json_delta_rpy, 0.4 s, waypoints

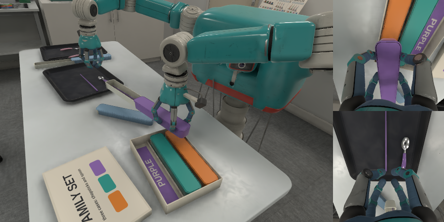R 462 -457 110, 1 -3 -100, -65 76 -3, 22, tips 0 -18 124, 17 0 123, 0 18 123, -17 0 123. L 466 16 92, -1 0 -100, 71 71 -1, 56, tips 0 34 122, 35 0 122, 0 -35 123, -35 0 122. Base. Camera 825 326 455, -60 -56 -57, -71 70 6

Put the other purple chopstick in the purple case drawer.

{"right": {"position": {"x": 0.3, "y": -104.5, "z": -34.0}, "rotation": {"roll": 2.0, "pitch": -0.1, "yaw": -1.8}, "grip": 0.18, "thumb": {"thumb_x": 0.0, "thumb_y": -0.7, "thumb_z": -0.1}, "index": {"index_x": 0.7, "index_y": 0.0, "index_z": 0.2}, "middle": {"middle_x": 0.0, "middle_y": 0.4, "middle_z": 0.1}}, "left": {"position": {"x": 0.2, "y": 0.1, "z": 0.0}, "rotation": {"roll": -0.1, "pitch": 0.0, "yaw": 0.0}, "grip": 0.33, "thumb": {"thumb_x": 0.0, "thumb_y": -25.5, "thumb_z": -10.8}, "index": {"index_x": -37.0, "index_y": 1.0, "index_z": -18.4}, "middle": {"middle_x": 1.0, "middle_y": 37.0, "middle_z": -18.0}, "ring": {"ring_x": 37.0, "ring_y": 1.0, "ring_z": -19.0}}}
